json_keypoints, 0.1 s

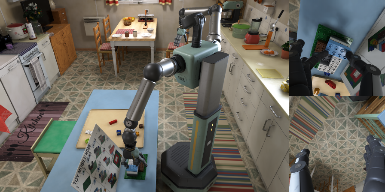R 528 -390 395, 0 0 -100, 0 100 0, 126, tips 0 -75 145, 23 74 147, 0 74 147, -23 74 147. L -104 733 94, 0 0 -100, 44 90 0, 40, tips 0 30 145, 23 -79 145, 0 -28 146, -23 -79 145. Base. Camera -769 1164 1112, 64 -52 -56, -65 -76 -3
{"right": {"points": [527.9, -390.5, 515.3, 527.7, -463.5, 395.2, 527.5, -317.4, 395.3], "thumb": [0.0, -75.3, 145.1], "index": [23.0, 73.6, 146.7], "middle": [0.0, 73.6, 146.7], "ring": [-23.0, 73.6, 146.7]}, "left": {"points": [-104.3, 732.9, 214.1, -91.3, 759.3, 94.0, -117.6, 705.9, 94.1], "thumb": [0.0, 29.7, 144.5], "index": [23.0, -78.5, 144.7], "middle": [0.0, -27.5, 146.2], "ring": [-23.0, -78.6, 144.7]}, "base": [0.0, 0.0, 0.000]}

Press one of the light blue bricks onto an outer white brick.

{"right": {"points": [527.9, -390.2, 515.4, 527.7, -463.2, 395.4, 527.5, -317.1, 395.5]}, "left": {"points": [-103.3, 734.0, 213.1, -93.9, 753.7, 93.0, -113.3, 713.6, 93.2], "thumb": [0.0, 18.0, 141.7], "index": [23.0, -78.6, 144.7], "middle": [0.0, -11.3, 141.3], "ring": [-23.0, -78.2, 144.8]}, "base": [0.0, 0.1, 0.000]}
